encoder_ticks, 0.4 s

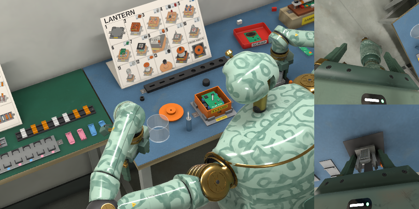R joints 98 95 -93 119 -124 98 13, 382 -469 25, 0 0 -100, -33 -94 0, 65. L joints 150 74 -105 135 163 -126 126, 350 299 217, 0 0 -100, 32 -95 0, 110. Torso joints 204. Base. Camera -481 890 1471, 54 -46 -71, -69 -72 -7
3167,3134,986,3398,638,3159,2197,65,3754,2891,849,3582,3907,610,3477,110,204,0,0,2048

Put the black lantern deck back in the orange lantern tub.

3167,3134,988,3398,638,3160,2196,47,3754,2891,849,3582,3907,610,3477,110,204,0,0,2048
